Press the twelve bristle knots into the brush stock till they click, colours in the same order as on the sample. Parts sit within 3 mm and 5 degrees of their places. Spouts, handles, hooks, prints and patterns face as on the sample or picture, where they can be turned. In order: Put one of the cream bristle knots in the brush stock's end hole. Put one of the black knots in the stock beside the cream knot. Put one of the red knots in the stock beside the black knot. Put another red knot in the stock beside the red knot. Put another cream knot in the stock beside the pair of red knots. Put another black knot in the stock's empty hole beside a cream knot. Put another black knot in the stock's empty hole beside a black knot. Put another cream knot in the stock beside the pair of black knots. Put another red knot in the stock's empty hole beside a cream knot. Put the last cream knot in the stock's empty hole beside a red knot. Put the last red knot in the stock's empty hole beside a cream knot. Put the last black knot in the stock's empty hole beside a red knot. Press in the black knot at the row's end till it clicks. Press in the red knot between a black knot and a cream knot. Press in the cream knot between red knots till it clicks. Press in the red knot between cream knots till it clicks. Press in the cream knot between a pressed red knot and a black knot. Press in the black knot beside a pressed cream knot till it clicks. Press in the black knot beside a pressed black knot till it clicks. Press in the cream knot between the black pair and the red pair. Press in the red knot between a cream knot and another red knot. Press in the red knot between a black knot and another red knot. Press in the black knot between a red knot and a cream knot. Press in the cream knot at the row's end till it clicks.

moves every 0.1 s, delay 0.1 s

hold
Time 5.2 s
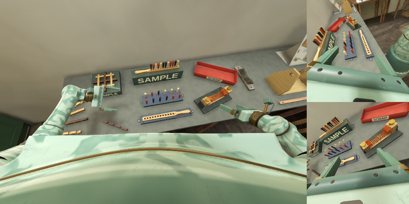C564 R599647313472564572595529511110e615578209 L445650327589545509490539408110e402602253

R500499500 L500499500
hold
Re502502499 Le497505498
Re503504498 Le496509496
Re504505497 Le494511496
Re504506497 Le494511496
Re504507496 L500499499e493513496
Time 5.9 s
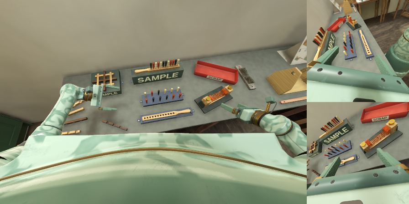C564 R599643313472564572595529511110e617577208 L445647327589545509490539408110e401601252

Re504508496 Le493514496
Re504510496 Le492515496
R499499500e504511495 Le491516497
Re504512495 Le491517497
Re503512496 Le491517498
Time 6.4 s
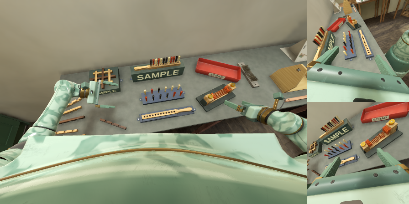C564 R599634312472564572595529511110e619572206 L445638326589545509490539408110e397600250

R500499500e503512496 Le491516499
Re503512496 Le491516499
Re503513496 Le491516500
Re502513496 Le491516500
Re502513497 Le492516500
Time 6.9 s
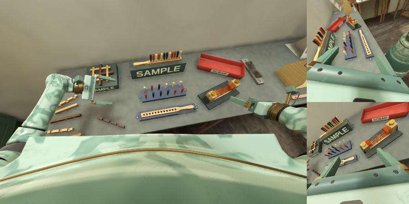C564 R600623312472564572595528511110e620567203 L445626326589545509490539408110e392597248

Re502513497 L500500500e492515501
Re501514497 Le492515501
R499500500e501513498 Le492514502
Re501511498 Le494512502
Re501509499 L500500500e495509502
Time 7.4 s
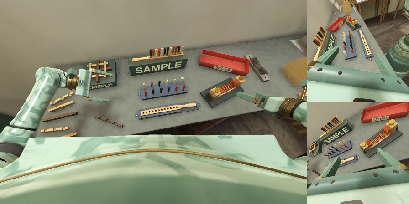C564 R599612311472564572595529511110e621563201 L445615324589545509490539408110e387594247

R500501500e500508499 Le496507501
Re500506499
hold
hold
hold
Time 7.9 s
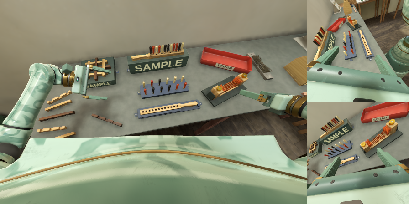C564 R600607310472564572595528511110e621562199 L445610324589545509490539408110e386592247

hold
R493501502500498499460e499508503
R486503506500496498460e499513508
R476504510500493497460e503511516
R467505513500491496460e509504524 L499500500
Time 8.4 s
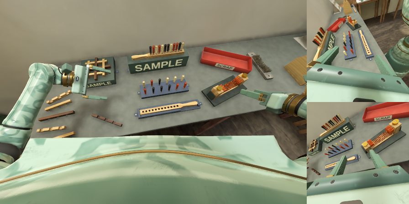C564 R596607312471564571595527515057e621564201 L445610324589544509490539408110e385592247

R459506515500490495500
R455506517500490495500
R453505518500490495500
R452505519500490495500
R452506518500490496500
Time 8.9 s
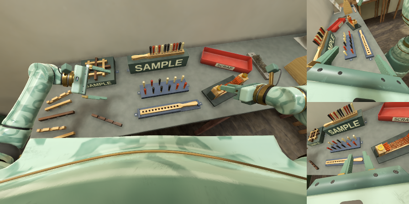C564 R573610321464567565593518532030e626567218 L445610324589545509490539408110e385592247

R453506518500490496500
R452506518500490496500
R452505519500490496500
R451505519500490496500
R451506519500490495500 L500500500
